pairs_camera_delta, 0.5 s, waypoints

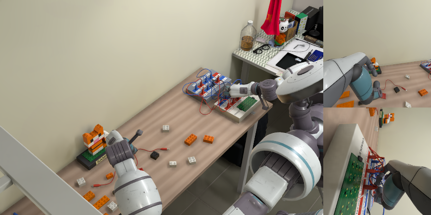R 375 -97 2278, -20 -16 97, -98 4 -20, 0, tips 22 46 134, 31 70 137, 9 54 86. L -133 156 1717, 39 30 87, 74 46 -49, 6, tips 24 -39 133, 26 -77 135, 9 -54 93. Camera 1560, -1 -73 -68

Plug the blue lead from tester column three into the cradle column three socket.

R: position x=+2 y=+12 z=+14 rotation rx=+0.2 ry=+0.4 rz=-0.2 thumb thumb_x=+5 thumb_y=+16 thumb_z=-9 index index_x=-1 index_y=-17 index_z=-10 middle middle_x=+0 middle_y=+0 middle_z=-6 | L: position x=-1 y=-1 z=+1 rotation rx=-0.1 ry=+0.0 rz=+0.0 grip=-1 thumb thumb_x=+0 thumb_y=+0 thumb_z=+0 index index_x=+0 index_y=+0 index_z=+0 middle middle_x=+0 middle_y=+0 middle_z=+0
